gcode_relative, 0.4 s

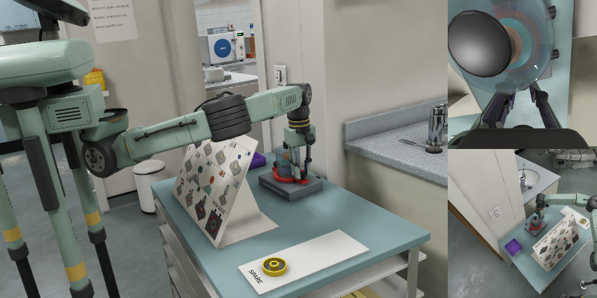R 781 52 87, 0 0 -100, 100 3 0, 25. Base. Camera 383 -971 547, 14 94 -32, 97 -19 -12

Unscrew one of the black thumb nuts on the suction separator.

G91 G1 X0.3 Y-0.5 Z-0.1 A-0.1 B-0.1 C45.7 S19.6
